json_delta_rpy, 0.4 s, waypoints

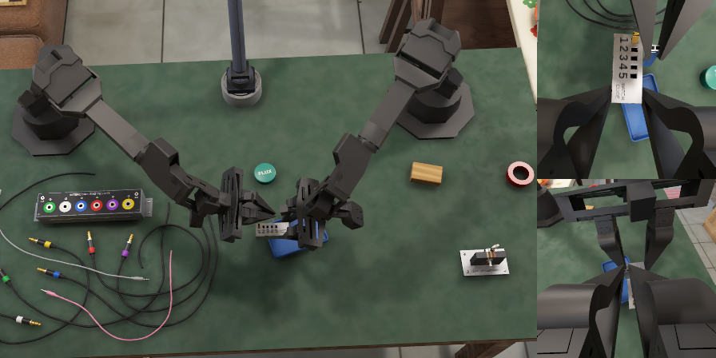R 407 56 162, 4 79 -62, 100 -4 2, 5. L 424 91 114, 4 -47 -88, -100 3 -6, 30. Camera 932 60 1441, -43 0 -90, 4 100 -2

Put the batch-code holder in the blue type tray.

{"right": {"position": {"x": 4.7, "y": 4.5, "z": -9.6}, "rotation": {"roll": -2.5, "pitch": -1.8, "yaw": 0.6}, "grip": 0.00}, "left": {"position": {"x": 0.1, "y": 0.0, "z": 0.0}, "rotation": {"roll": -0.1, "pitch": 0.0, "yaw": -0.1}, "grip": 0.30}}
